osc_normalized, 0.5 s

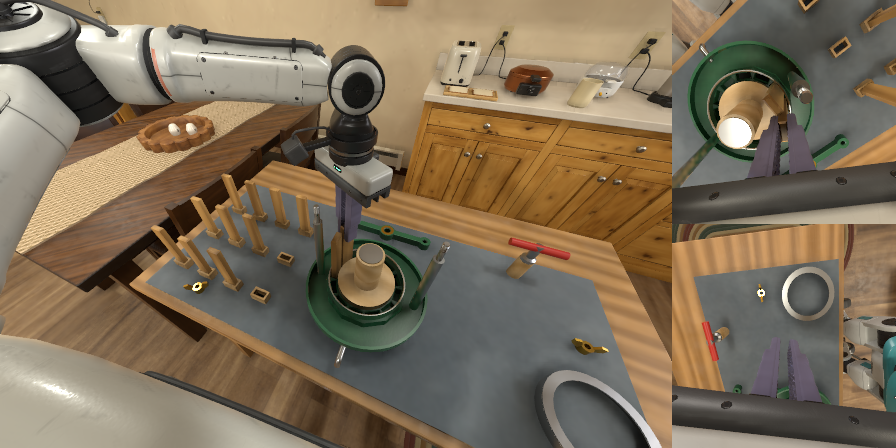R 380 -330 313, 0 0 -100, -93 36 0, 12. L 447 93 184, 0 0 -100, 59 81 0, 10. Base. Head 17 46. Camera 147 24 521, 67 21 -72, 29 -96 0

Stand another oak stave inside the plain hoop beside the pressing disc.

[0.000, 0.000, 0.000, 0.000, 0.000, 0.000, 0.82, 0.000, 0.000, -0.033, 0.000, 0.000, 0.000, 0.61, 0.000, 0.000, 0.000, 0.000, 0.000]
